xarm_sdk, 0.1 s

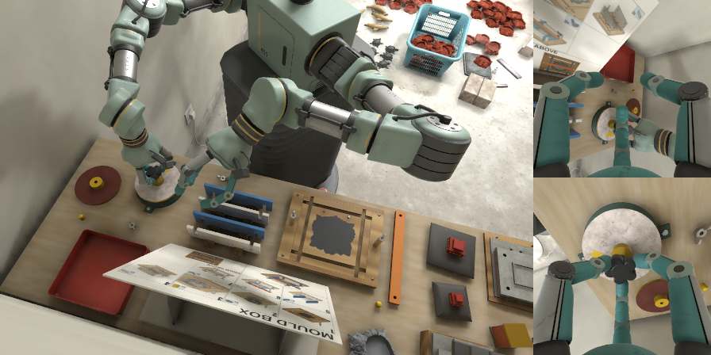R 557 78 82, 0 0 -100, 98 -18 0, 30, tips 0 -21 145, 21 12 146, -21 12 145. L 520 292 268, 82 1 -57, 57 0 82, 52, tips 0 34 146, 29 -17 147, -29 -17 147. Base. Camera 595 621 856, -31 -39 -86, -81 58 3
right.set_servo_cartesian([556.9, 78.1, 82.0, 179.9, 0.1, 79.8])
right.set_gripper_position(180)
right.move_thumb(0.0, -21.4, 144.8)
right.move_index(20.9, 11.7, 145.5)
right.move_middle(-20.7, 11.9, 145.3)
left.set_servo_cartesian([520.3, 291.9, 267.7, 124.9, 0.0, 90.4])
left.set_gripper_position(310)
left.move_thumb(0.0, 33.7, 146.4)
left.move_index(29.5, -17.1, 146.6)
left.move_middle(-29.4, -17.0, 146.6)
base.move(0.0, 0.0, 0.0)

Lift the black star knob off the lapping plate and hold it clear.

right.set_servo_cartesian([557.8, 78.2, 107.6, 179.7, -0.4, 79.8])
right.set_gripper_position(93)
right.move_thumb(0.0, 5.5, 129.0)
right.move_index(-13.6, -9.7, 118.5)
right.move_middle(14.8, -8.2, 118.4)
left.set_servo_cartesian([520.4, 291.9, 267.7, 125.0, 0.0, 90.4])
left.set_gripper_position(311)
left.move_thumb(0.0, 33.9, 146.5)
left.move_index(29.1, -16.5, 146.7)
left.move_middle(-29.1, -16.5, 146.7)
base.move(-0.1, 0.0, 0.0)
